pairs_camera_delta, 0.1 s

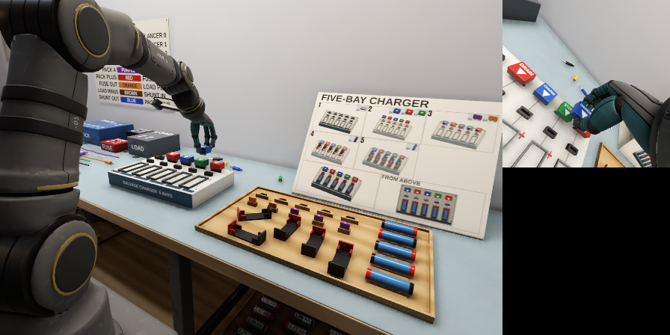R -136 -56 783, -3 95 32, 49 -27 83, 21, tips 12 23 104, 18 56 105, 3 57 105. Base. Camera 1130, 3 -95 -32

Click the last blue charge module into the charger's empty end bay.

position x=-68 y=-14 z=+38 rotation rx=+0.0 ry=-0.7 rz=-0.3 grip=-14 thumb thumb_x=+2 thumb_y=+18 thumb_z=-6 index index_x=-1 index_y=-11 index_z=-4 middle middle_x=+0 middle_y=-6 middle_z=-2 | base forward=+0 left=+0 turn_left=+0.0
